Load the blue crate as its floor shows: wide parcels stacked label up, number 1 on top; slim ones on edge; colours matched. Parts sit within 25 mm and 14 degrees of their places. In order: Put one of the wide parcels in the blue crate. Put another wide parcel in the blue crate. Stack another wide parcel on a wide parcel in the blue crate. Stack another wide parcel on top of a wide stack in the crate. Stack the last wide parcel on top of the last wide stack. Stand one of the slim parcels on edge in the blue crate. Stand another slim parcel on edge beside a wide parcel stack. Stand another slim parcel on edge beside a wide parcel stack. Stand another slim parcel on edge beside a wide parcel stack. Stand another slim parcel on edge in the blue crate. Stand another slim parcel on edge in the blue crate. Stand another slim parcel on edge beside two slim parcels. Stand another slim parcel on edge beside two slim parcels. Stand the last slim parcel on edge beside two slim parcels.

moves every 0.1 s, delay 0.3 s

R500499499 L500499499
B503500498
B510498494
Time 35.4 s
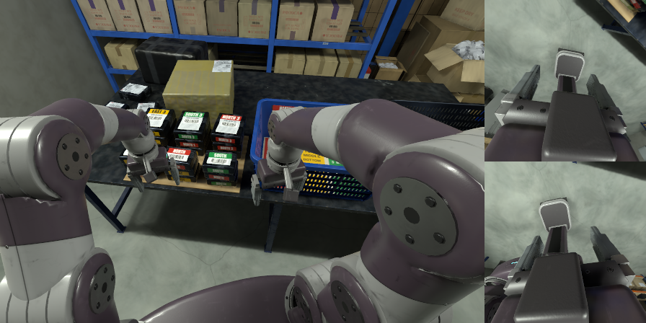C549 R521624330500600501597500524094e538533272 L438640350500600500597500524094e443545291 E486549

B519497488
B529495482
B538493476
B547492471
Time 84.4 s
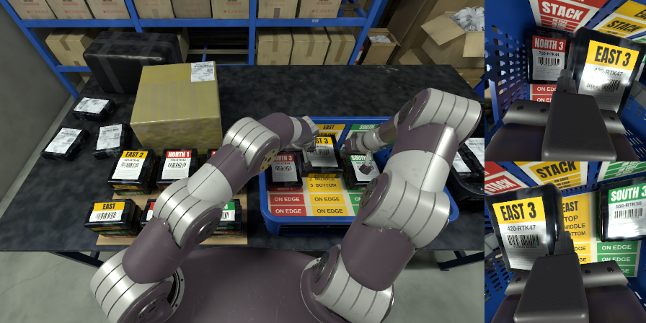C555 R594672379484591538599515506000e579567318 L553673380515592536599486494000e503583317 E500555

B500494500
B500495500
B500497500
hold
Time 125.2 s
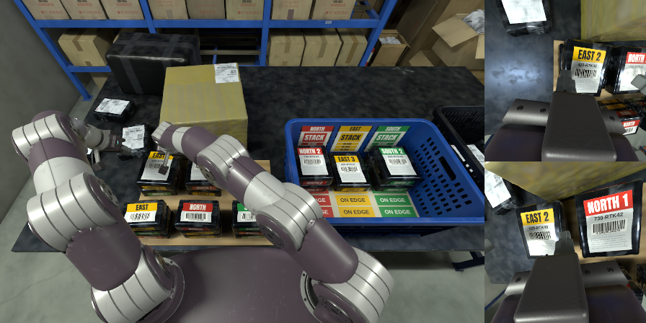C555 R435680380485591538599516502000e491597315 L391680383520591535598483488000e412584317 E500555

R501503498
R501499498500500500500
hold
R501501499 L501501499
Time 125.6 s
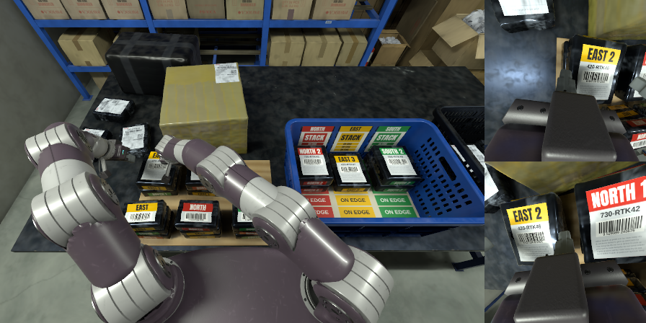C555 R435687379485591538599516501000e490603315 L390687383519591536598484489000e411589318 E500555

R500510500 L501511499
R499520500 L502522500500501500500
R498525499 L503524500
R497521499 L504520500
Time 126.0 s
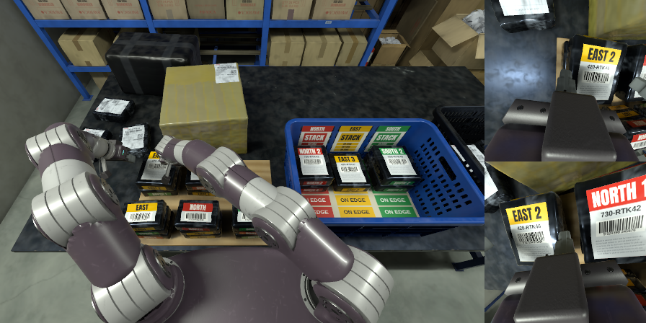C555 R434689379485591538599516501000e489605316 L390689383519591536598484489000e410591319 E500555

R495512499 L507511499
R493503499 L509503497
L507498498
R498498498 L505499498
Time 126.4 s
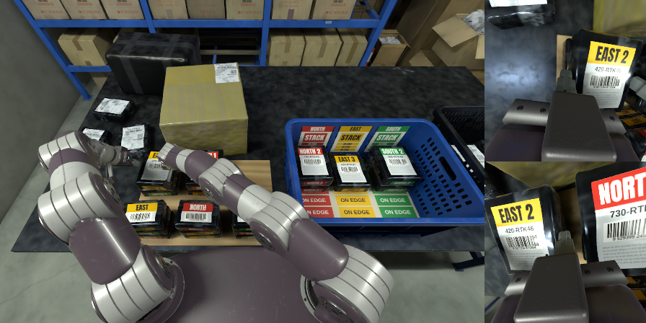C555 R433698379485591538599516501000e489617315 L392699383520591536598484488000e410597320 E500555

hold
hold
R498483494 L505484494
R499468490 L508468490
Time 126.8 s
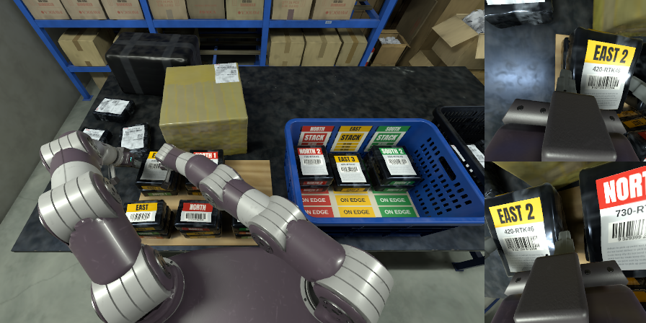C555 R432698379486592538599515501000e488620315 L392698383518591536598485488000e411597320 E500555

R508454490 L518458489
R521453490 L531458489
R534457495500499502500 L544463493
R543467498 L553471497499500498500
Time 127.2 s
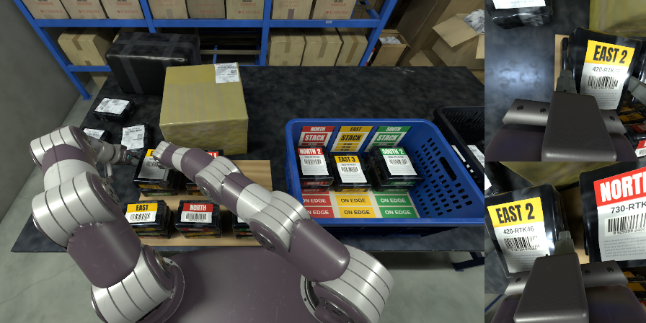C555 R434689376486592538599514501000e489604314 L395688380518591536598486488000e414586317 E500555

R548474499499499501500 L558479498
R549478499498499501500 L559483498498501497500
R549480499497499502500 L560484497497501497500
R549480498496499502500 L560484496496500498500
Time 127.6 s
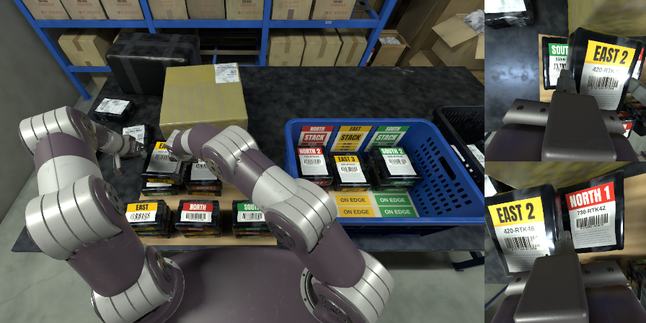C555 R451676376486592538599515501000e498581314 L412675379517592536598486490000e425572314 E500555

R550480498496499502500 L560483496495501498500
R549480498496499502500 L560483496495501497500
R549481499496499501500 L560484497496501497500
R549481499497499501500 L560484497497500498500
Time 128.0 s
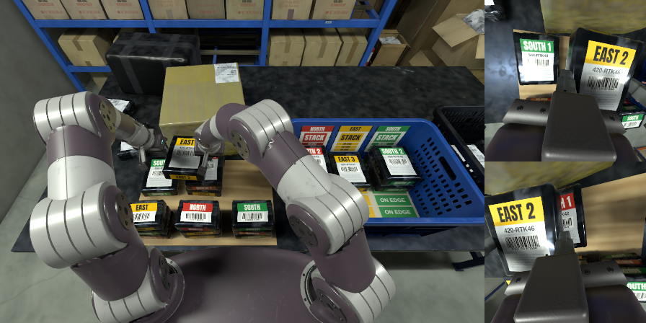C555 R474669375485593533599515502000e511567314 L434668378516593531599486491000e438563314 E500555

R549481499 L559483497498500498500
R549480499499499502500 L560482497
R549480499 L560483497499501497500
R549481499 L560482498
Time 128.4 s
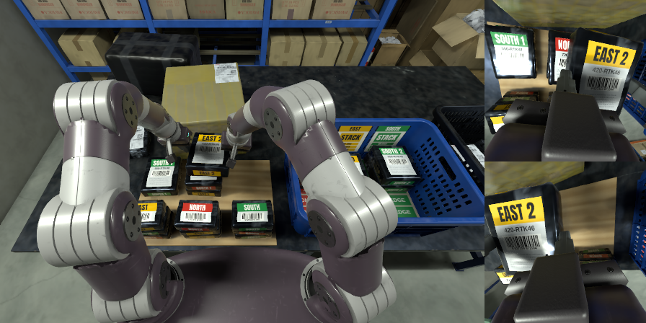C555 R496662375486595528599515502000e525558313 L457662378516595527599485493000e450557312 E500555

R549481500 L559482498
R549482500 L560482498
R549483500500499502500 L560484498500500498500
R549484499 L560485499
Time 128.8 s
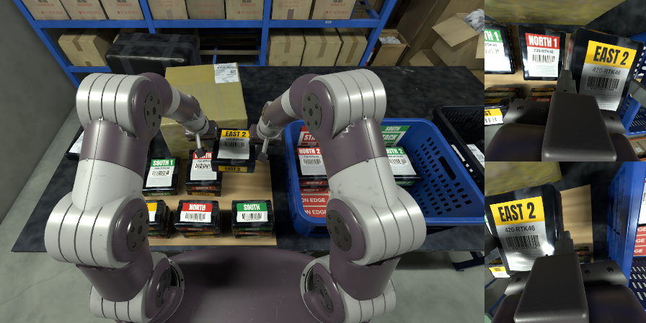C555 R518655375485595528599515502000e537552310 L479655378516595527599485493000e460554310 E500555

R549487499501499501500 L561486499501500497500
R550489499502499501500 L561489499502501497500
R550492499503499502500 L561491499503501497500
R550494500504499502500 L561493500504500497500
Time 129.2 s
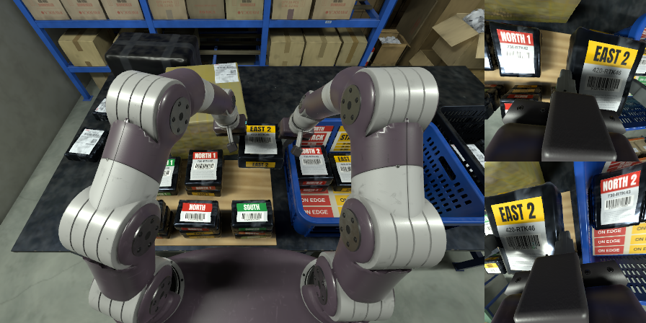C555 R541649375485595528599515503000e548549307 L502650377515595527599486494000e471553309 E500555

R550495500504499501500 L562494500505500497500
R549498499504499501500 L561495500505501497500
R548504500504499502500 L560501500505501496500
R546513501503500502500 L558510501504501496500
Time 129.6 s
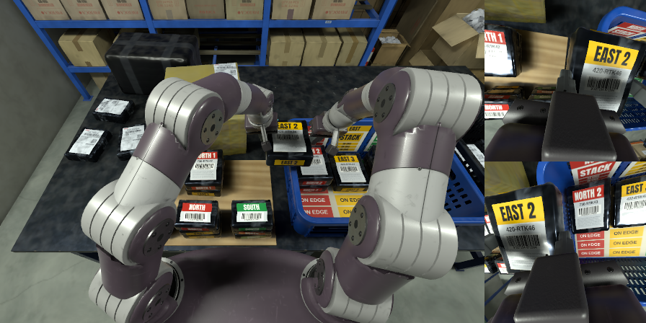C555 R565647376484593533599515505000e559549305 L525648378515594531599487494000e483558309 E500555

R539525502 L552522503503501497500
R532536503501499501500 L545533505
R524544504 L537541506
R517545503 L531542505502500496500
